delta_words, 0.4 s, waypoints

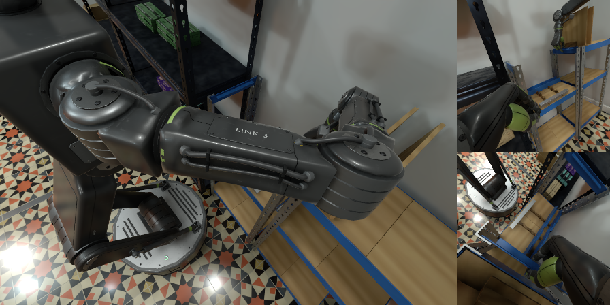R 307 534 346, 31 87 -38, -53 49 69, 0, tips 16 34 124, 16 54 126, 7 45 62, -10 43 56, -22 41 51. L -219 604 509, 47 81 -34, -86 34 -37, 0, tips 14 -42 123, 22 -51 126, 4 -49 125, -12 -51 122, -28 -53 110. Base. Camera 828, 4 83 56, 100 -5 0

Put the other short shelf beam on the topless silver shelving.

R right 3 up 1 near 4 tipaway 0 close 1t501509497i501491497m500500500r500500500l500500500 L right 0 tipaway 0t500498499i500502500m500500500r500499500 B500500500
